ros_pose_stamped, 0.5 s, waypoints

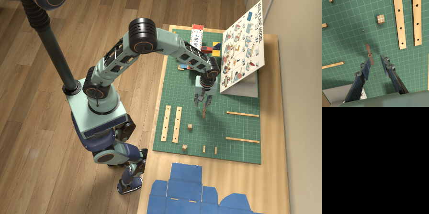R 456 -174 931, 0 1 -100, -84 54 1, 36. Base. Camera -35 -756 2176, 21 45 -87, 90 -44 -1
pose: {position: {x: 0.4563, y: -0.1743, z: 0.9313}, orientation: {x: -0.480, y: 0.877, z: 0.004, w: 0.001}}
gripper: {position: 0.0360}
base: {forward: 0.0000, left: 0.0000, turn_left: 0.000}

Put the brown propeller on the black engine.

pose: {position: {x: 0.4649, y: -0.1935, z: 0.9173}, orientation: {x: -0.468, y: 0.884, z: 0.000, w: -0.001}}
base: {forward: -0.0002, left: -0.0001, turn_left: 0.000}
